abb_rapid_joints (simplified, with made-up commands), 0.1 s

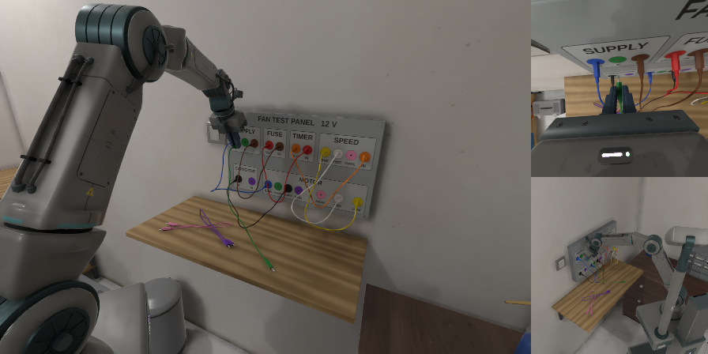R joints -43 27 10 77 -14 49 20, 499 495 304, 38 30 -88, 62 -79 -1, 9. Torso joints 555. Base. Camera 212 -313 487, 42 84 -34, 90 -44 2
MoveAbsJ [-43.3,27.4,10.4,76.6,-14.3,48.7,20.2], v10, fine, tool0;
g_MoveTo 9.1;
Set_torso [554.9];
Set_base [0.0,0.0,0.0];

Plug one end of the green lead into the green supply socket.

MoveAbsJ [-42.9,28.3,10.6,74.7,-13.8,49.9,19.5], v80, fine, tool0;
g_MoveTo 0.3;
Set_base [0.2,0.0,0.0];
